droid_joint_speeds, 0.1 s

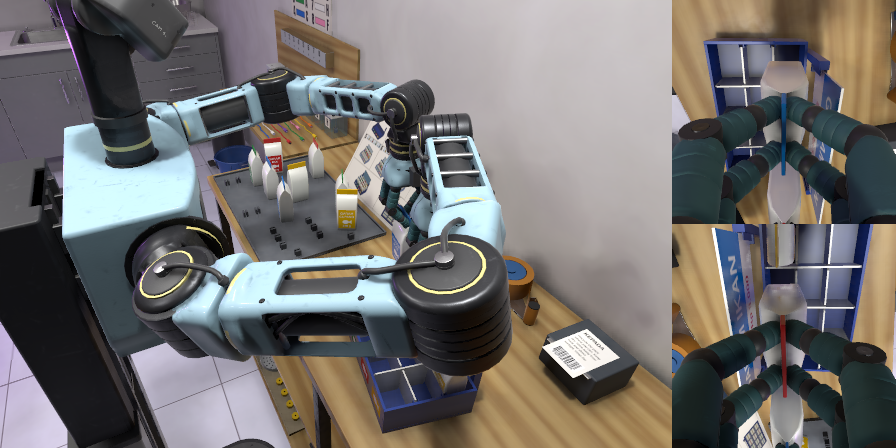R joints 111 47 -99 108 -79 90 73, 464 -171 286, 8 -2 -100, -97 22 -8, 0, tips 18 -7 130, 19 6 131, -19 6 130, -19 -6 131. L joints 96 7 -83 76 -89 97 57, 493 -34 284, 7 -1 -100, 97 -21 7, 0, tips 19 6 130, 19 -6 130, -19 -6 130, -19 6 130. Torso joints 783. Base. Camera 63 -622 768, 35 74 -57, 90 -44 -1

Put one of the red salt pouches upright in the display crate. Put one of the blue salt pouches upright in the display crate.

[-0.07, -0.01, -0.05, -0.02, -0.08, -0.08, -0.01, 1.00, 0.000, 0.000, 0.000, 0.000, 0.000, 0.000, 0.000, 0.000, 0.000, 0.000, 0.000, 0.000, -0.07, 0.01, -0.05, -0.02, -0.05, -0.07, -0.03, 1.00, 0.000, 0.000, 0.000, 0.000, 0.000, 0.000, 0.000, 0.000, 0.000, 0.000, 0.000, 0.000, -0.001, 0.000, 0.000, 0.00]
